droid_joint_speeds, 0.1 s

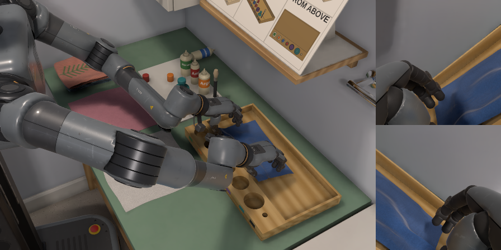R joints 80 62 -119 89 -11 -20 127, 679 -209 55, 26 6 -96, 94 20 26, 44, tips 17 16 124, 26 77 125, 6 77 124, -15 77 121. L joints 44 17 -65 82 -7 -79 86, 638 -24 57, 28 7 -96, -94 -19 -28, 47, tips 17 -14 123, 26 -78 125, 6 -77 125, -15 -77 121. Torso joints 642. Camera 261 -930 991, 19 70 -69, 96 -27 -1

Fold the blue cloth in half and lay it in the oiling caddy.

[0.26, 0.03, -0.27, 0.07, -0.10, 0.02, 0.26, 0.54, 0.000, 0.000, 0.000, 0.000, 0.000, 0.000, 0.000, 0.000, 0.000, 0.000, 0.000, 0.000, 0.01, 0.02, 0.04, 0.12, 0.03, -0.11, -0.06, 0.48, 0.000, 0.000, 0.000, 0.000, 0.000, 0.000, 0.000, 0.000, 0.000, 0.000, 0.000, 0.000, 0.010]
